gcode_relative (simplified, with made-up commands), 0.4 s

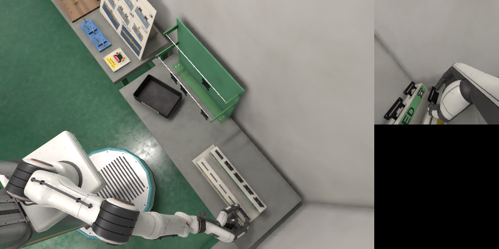R 574 -573 58, 90 -4 -44, -3 -100 3, 28, tips 21 32 176, 22 101 178, 9 62 105, -14 59 92, -31 57 81. Base. Camera 434 -340 1186, 18 22 -96, 79 -61 0

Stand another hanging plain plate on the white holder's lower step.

G91 G1 X-14.0 Y0.2 Z0.8
M100 (ring) 0.1 -1.0 0.8
M100 (little) 0.8 -0.2 2.2
